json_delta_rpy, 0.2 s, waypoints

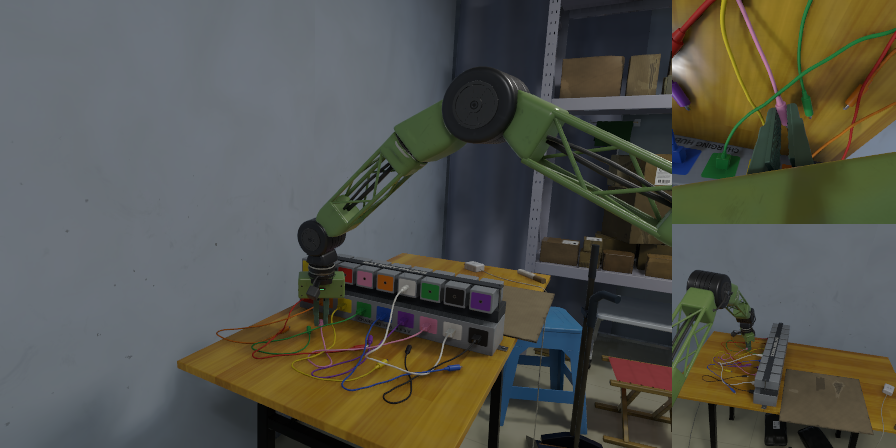R 1048 -112 22, 6 -9 -99, 81 58 0, 10. Base. Camera 457 751 472, 53 -83 -18, -84 -54 1

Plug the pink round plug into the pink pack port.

{"arm": {"position": {"x": -6.7, "y": -9.5, "z": 27.5}, "rotation": {"roll": 0.0, "pitch": 0.0, "yaw": -7.5}, "grip": 0.00}, "base": {"forward": 0.1, "left": 0.0, "turn_left": 0.0}}
